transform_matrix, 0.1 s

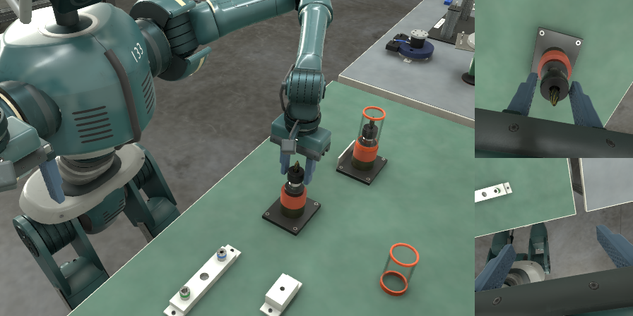R 257 -282 343, 0 0 -100, 0 -100 0, 110. L 377 222 122, 0 0 -100, -100 -3 0, 44. Base. Camera 707 -419 767, -46 61 -65, 80 60 0
right matrix: 1.000 0.000 0.000 0.257 0.000 -1.000 0.001 -0.282 0.000 -0.001 -1.000 0.343; gripper: 0.110
left matrix: 0.026 -1.000 0.003 0.377 -1.000 -0.026 0.000 0.222 0.000 -0.003 -1.000 0.122; gripper: 0.044
base: 0.000 0.000 0.000

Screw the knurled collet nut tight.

left gripper: 0.020
